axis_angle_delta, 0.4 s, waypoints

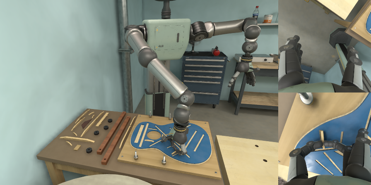R 611 -104 36, -7 -3 -100, -95 -31 8, 0, tips 0 -13 128, 23 91 138, 0 5 130, -23 88 140. L 371 415 276, -1 1 -100, 0 -100 -1, 126, tips 0 76 145, 23 -74 147, 0 -74 147, -23 -74 147. Base. Camera 1226 -391 670, -90 15 -41, 17 98 -3

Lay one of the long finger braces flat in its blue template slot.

right position: 1.7 0.6 0.6; rotation: -0.27 0.94 -0.19 1.9; gripper: 0.1; thumb: 0.0 0.3 -0.1; index: 0.0 0.0 0.0; middle: 0.0 -0.5 -0.3; ring: 0.0 -0.5 0.2
left position: 0.0 0.0 0.0; rotation: -0.14 -0.99 -0.04 0.1
base: 0.0 0.0 0.0
